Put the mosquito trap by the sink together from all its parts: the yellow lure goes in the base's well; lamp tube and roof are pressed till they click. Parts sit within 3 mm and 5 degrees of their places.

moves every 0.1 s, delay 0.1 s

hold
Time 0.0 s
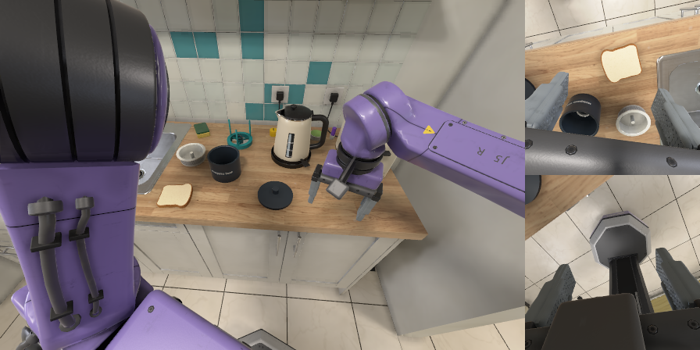C545 R541590313500600500590500457094e602548258 L422571345500600500410500543094e472510278

Le496498497
Le489494492
Le483492489
hold
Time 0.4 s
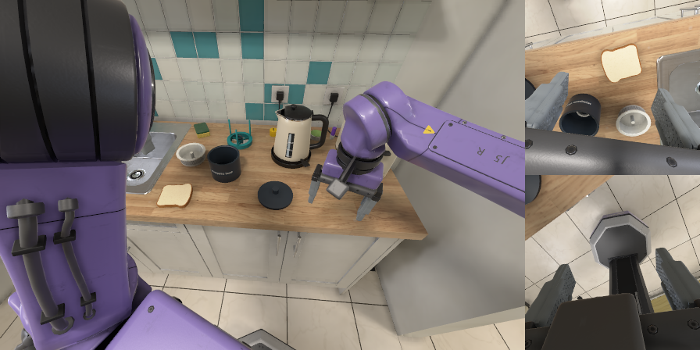C545 R541590313500600500590500457094e602548258 L422571345500600500410500543094e471509277

hold
hold
hold
B502500499
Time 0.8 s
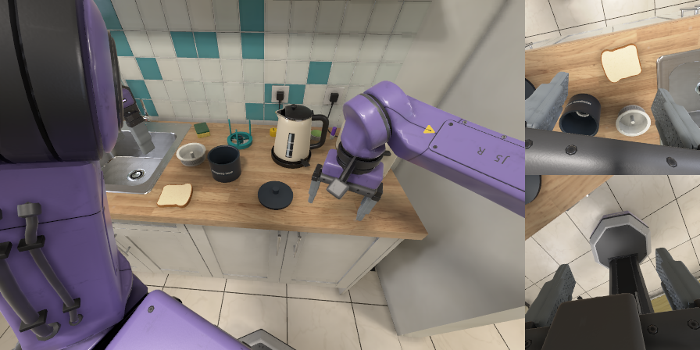C545 R541590313500600500590500457094e602548258 L422571345500600500410500543094e468508275

B510500493
B523500483
B537499471
B549498462
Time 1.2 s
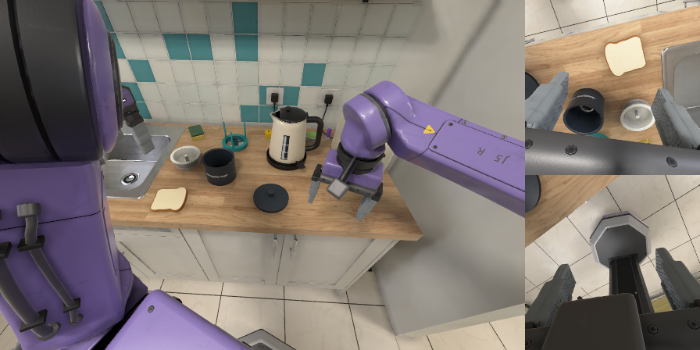C545 R541589314501600501590500457094e602548259 L422571345500600501410500543094e468508275

R505503505 L506501506 B557498458
R504501502 B560498457
B559498456
B555498458
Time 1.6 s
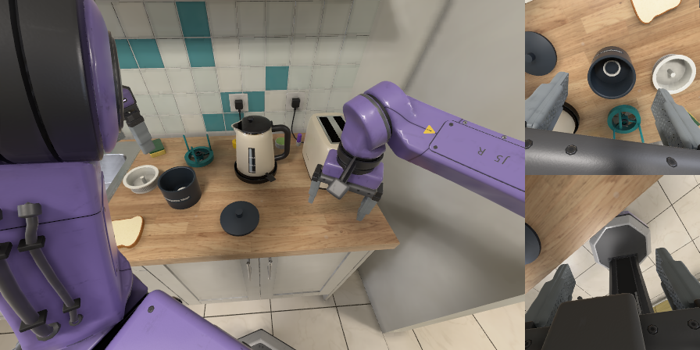C545 R541590313500600500590500457094e600548256 L422571345500600500410500543094e465508271

B547498465
B536499473
B522499484
L496499495
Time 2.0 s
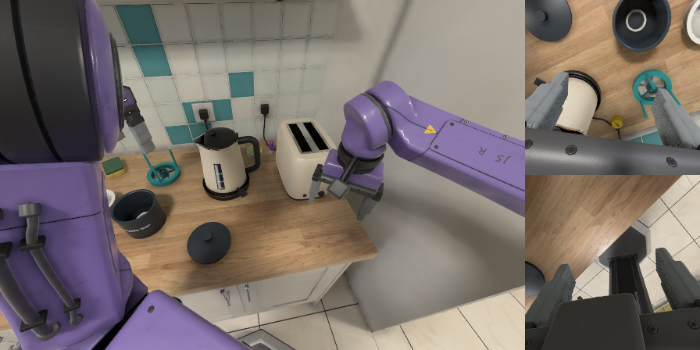C545 R541590313500600500590500457094e600548256 L422571345500600500410500543094e466508272

R495498495
hold
hold
hold
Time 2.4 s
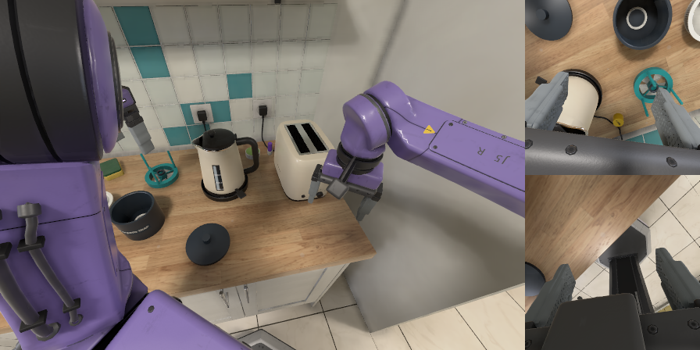C545 R541589313500600500590500457094e603548259 L422571345500600500410500543094e469508276

hold
hold
hold
L492500511501501499468
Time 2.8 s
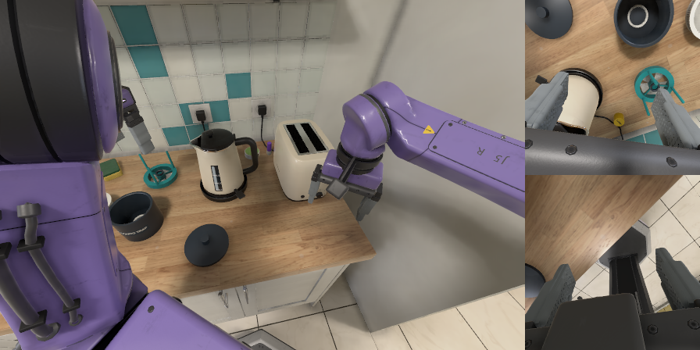C545 R540590313500600500590500457094e602548257 L422571345500600500410500543094e468508275

L487502527502501499500
L483507543503502498500e481506537
L482512551504502498500e483512544
L486518554504502498500e483515545
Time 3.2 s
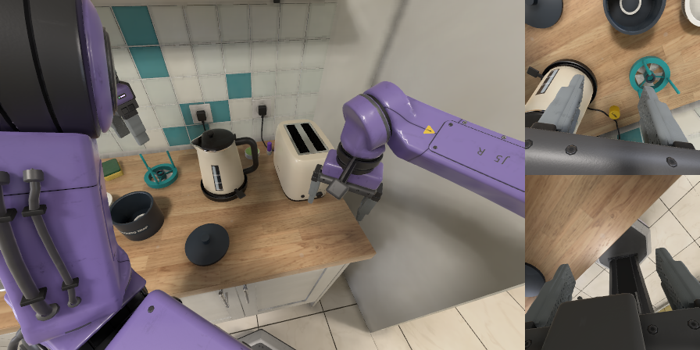C545 R540590313500600500590500457094e602548258 L417572355502600502411501545062e463508282

L491523553505502498500e482517542
L498529550505502498500
L504534547505503498500
L510538544505503498500
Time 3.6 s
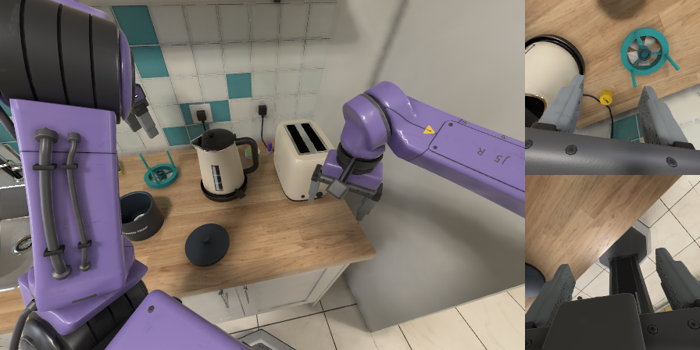C545 R541590313500600500590500457094e602548258 L414581373505600507412501547062e457514297

L514541541506502497500
L518543538506502497500
L520544536505502497500
L521544535505503498500
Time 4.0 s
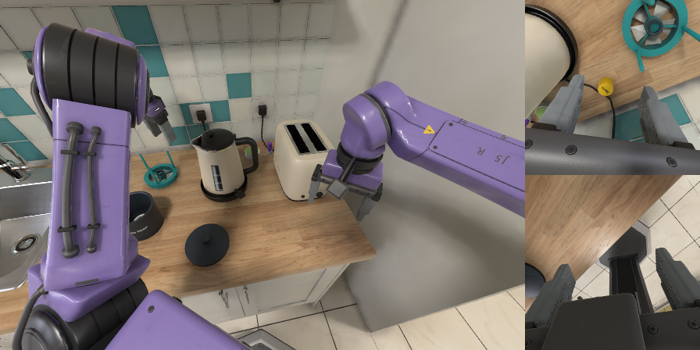C545 R541590313500600500590500457094e602548258 L419596388508599512413501550062e453521307

L521544535505503498500
L521544535505503498500
L521544534505502497500
L521544534505502497500
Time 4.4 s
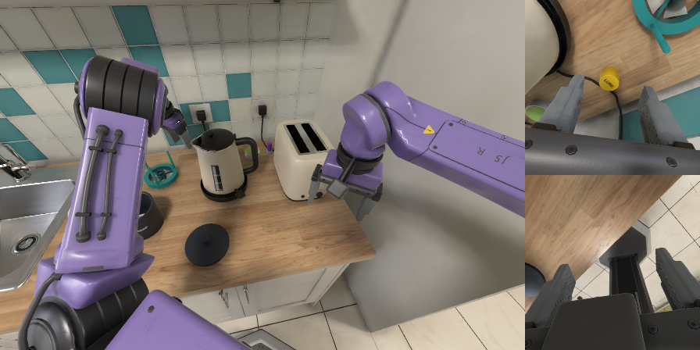C545 R541590313500600500590500457094e602548258 L426611400511598517415500553062e452530316

L520543533505502497500
L517538529505502498500e499534520
L514530523504502498500
L510518514
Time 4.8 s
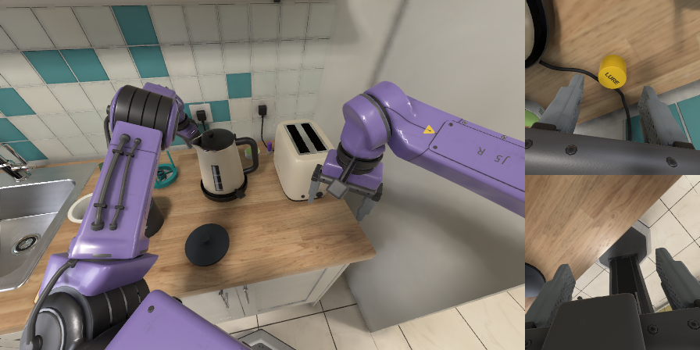C545 R541590313500600500590500457094e602548257 L433626411515597522416500555062e451542324

hold
hold
L500499500
hold
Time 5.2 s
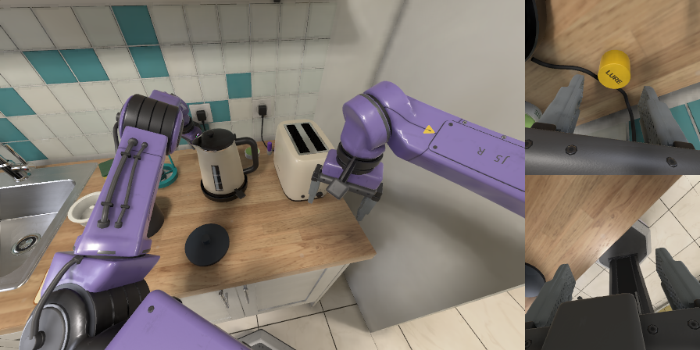C545 R541590313500600500590500457094e602548258 L434629414516596523417500556062e451547327

L500501501
L500510501
L501520502
L500525501
